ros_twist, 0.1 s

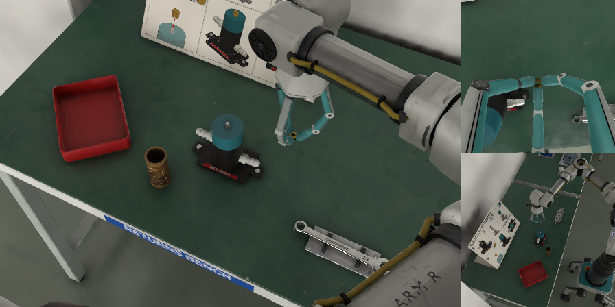R 588 -97 78, 0 0 -100, -62 -79 0, 8, tips 0 -11 198, 10 6 199, -7 4 200. Base. Camera 39 -253 845, 50 26 -83, 45 -89 0

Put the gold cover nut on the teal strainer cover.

twist: {linear: {x: -0.064, y: 0.118, z: 0.161}, angular: {x: 0.00, y: 0.00, z: 0.00}}
gripper: {position: 0.000}
thumb: {thumb_x: 0.000, thumb_y: 0.000, thumb_z: 0.000}
index: {index_x: 0.000, index_y: 0.000, index_z: 0.000}
middle: {middle_x: 0.000, middle_y: 0.000, middle_z: 0.000}
cmd_vel: {linear: {x: 0.000, y: 0.000}, angular: {z: 0.00}}
